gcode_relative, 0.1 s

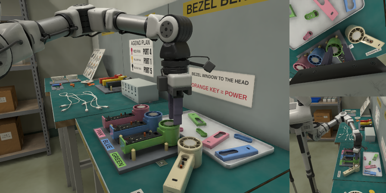R 595 -241 98, 0 0 -100, -62 -79 1, 32. Base. Camera 182 -522 290, 70 66 -26, 68 -73 -4

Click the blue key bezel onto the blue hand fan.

G91 G1 X17.0 Y-14.5 Z-1.5 A-0.2 B0.0 C-7.0 S32.2
